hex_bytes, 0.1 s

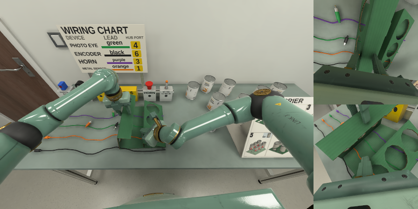R -68 512 282, -64 63 44, 56 -1 83, 0. L -163 464 358, 12 99 1, 99 -13 5, 39. Base. Camera 1448, 0 75 67, 100 0 0

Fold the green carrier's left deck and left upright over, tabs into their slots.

800800800800800800FFF80482F8168117FE802A59800800800
